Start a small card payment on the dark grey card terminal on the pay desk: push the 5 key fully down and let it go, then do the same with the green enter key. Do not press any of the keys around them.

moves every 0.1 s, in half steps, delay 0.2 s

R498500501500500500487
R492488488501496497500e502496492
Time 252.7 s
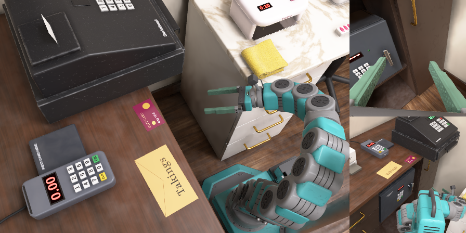C562 R540746392407536508519527594080e606695332

R485472471504490492473e491488480
R479452458507482488500e485478474
R475434452507478486469e488472475
R471422450507476486500e487470477
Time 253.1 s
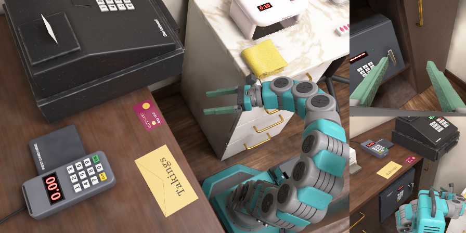C562 R537738385409542501511523597057e604693328

R472414451508476487474e490470485
R472412454508478490500e491470494
R471410457507478493478e494472502
R468414456507478493500e498474511
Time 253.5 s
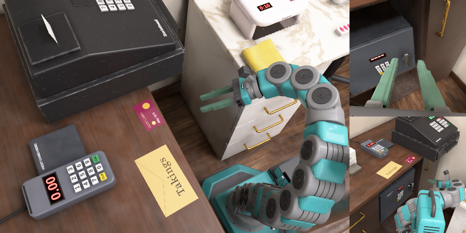C562 R531718375415552489497516599022e601685324

R464418457507478493482e499476517
R459422457507480496500e497478524
R454424456508480497500e492480527
R449426452506480498500e483480528
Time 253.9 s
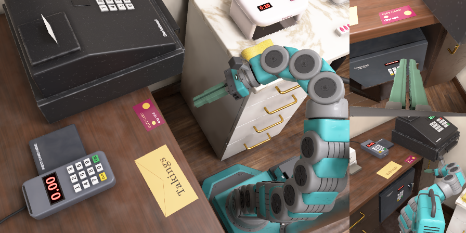C562 R523701365422559479482511598000e599679327

R442432450504482499500e479482533
R438440443504482499500e477486537
R434444438504482499500e470488537
R429452437506482501500e457490536
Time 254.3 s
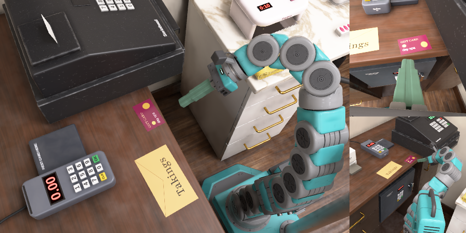C562 R513687355427562473471507595000e594675334

R427460434504482502500e448492530
R423470431504482502500e438496522
R420480431504484502500
R423488431502484503500
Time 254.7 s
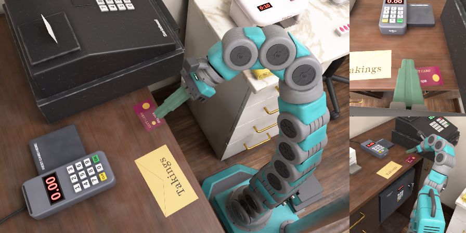C562 R495678339432565466457503590000e582673342

R425496439501486504500
R438502447501488504500
R451508459499490503500
R468504473
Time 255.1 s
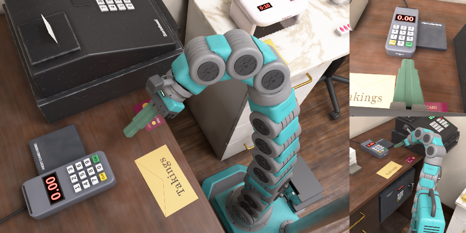C562 R481678327435565461449500586000e567674343

R485500488499498503500
hold
hold
hold
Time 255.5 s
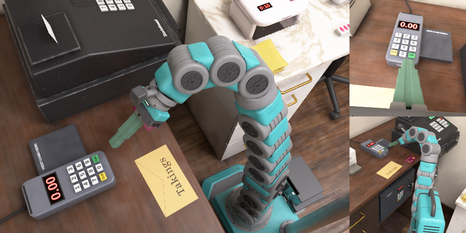C562 R477678324435564459447500585000e563675342

R497500499
R481504486
R464510471
R446516459
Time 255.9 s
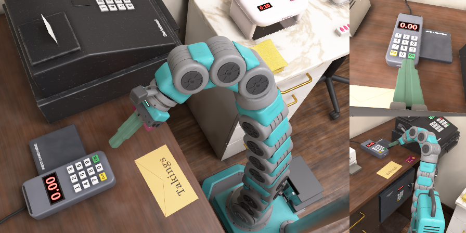C562 R475679323435564459447500585000e562675342

R436518451
R440522454
R452524465
R469524480
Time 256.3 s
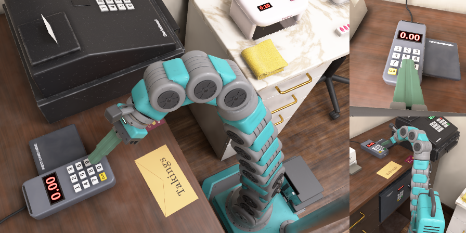C562 R461683312436565459447500585000e552677338

R484524491
R496518498
R502518499
R503514501
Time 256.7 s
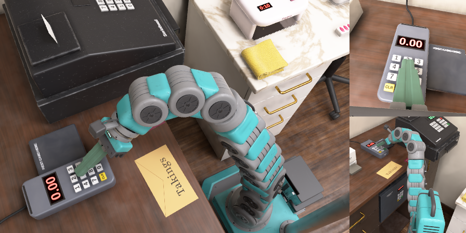C562 R458689310435564459446500584000e551678333

R501514502
hold
hold
hold
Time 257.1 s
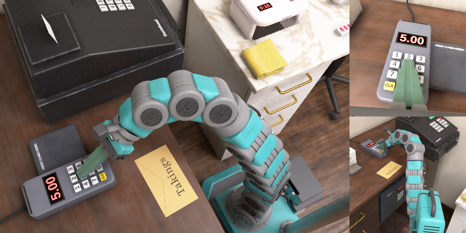C562 R458690310435564459447500585000e554678330

R498492501
R499480506
R511476524
R526480543
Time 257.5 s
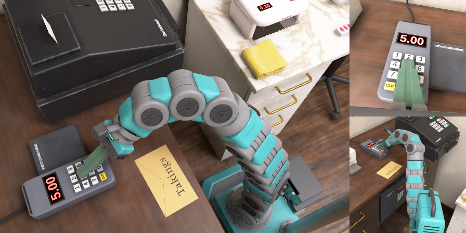C562 R458688310435564459447500585000e552678332

R531492546
R525508541
R514514522
R503518508e507504486
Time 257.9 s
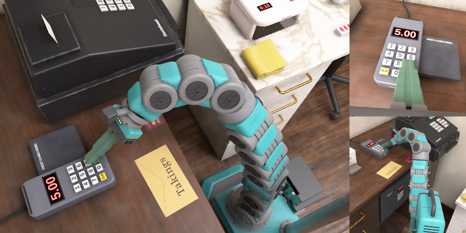C562 R464687319435564459447500585000e557677337

R499518503
R501514502
R502510499
hold
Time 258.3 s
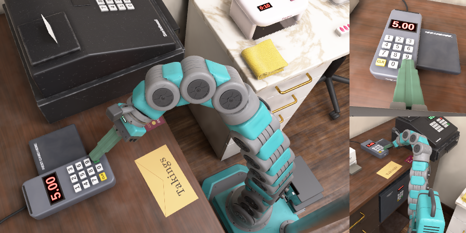C562 R464690320435564459447500585000e559677334

hold
hold
R497494499
R501478502501500497532
R514460510500500500500
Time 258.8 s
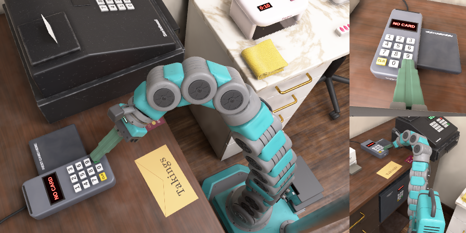C562 R465690320435564459447500585000e558677335

R531450520498500504540
R552454535496500505540
R568460544496500505540
R567472542496500505540
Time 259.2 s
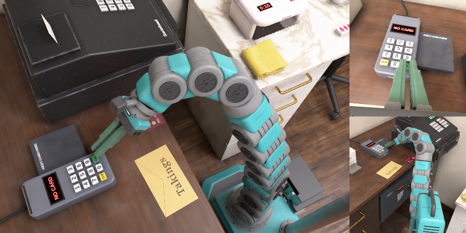C562 R471680325434562459447500585019e561676341

R557482539498500504540
R546488529498498501540
R531494520498498501534
R514498510500500500500
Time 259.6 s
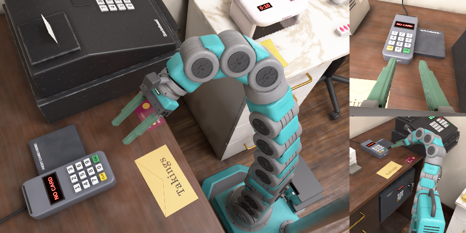C562 R484675333432559457447500585055e572674345

R506498501
hold
hold
hold
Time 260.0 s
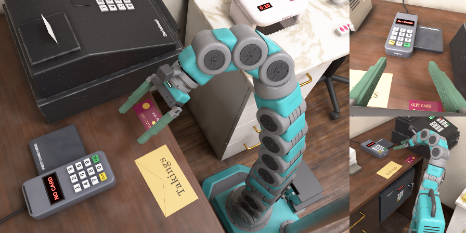C562 R486675334432559457447500585080e574674346

hold
hold
hold
hold
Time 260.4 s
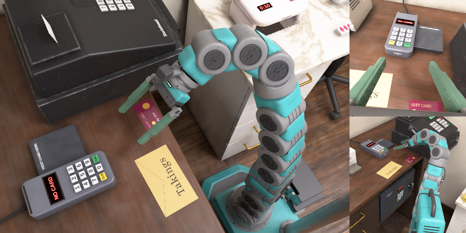C562 R486675334432559457447500585080e574674346

hold
hold
hold
hold
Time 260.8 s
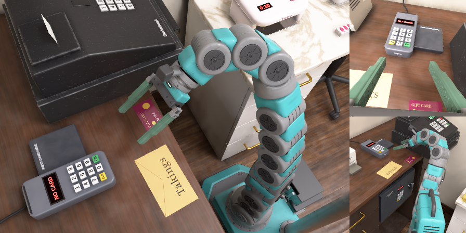C562 R486675334432559457447500585080e574674346

done
